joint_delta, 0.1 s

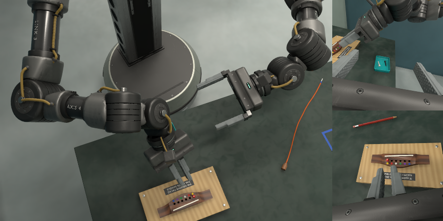R joints 61 38 -51 101 -72 -52 -60, 674 -263 76, 73 4 -68, 6 -100 0, 14. L joints 63 12 -58 74 -53 25 -135, 557 -111 135, -17 -96 -21, -98 17 0, 110. Torso joints 692. Camera 745 -363 868, -30 19 -94, 52 86 0

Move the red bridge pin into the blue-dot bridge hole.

R501485494441564508425500 L500500500499500501500500
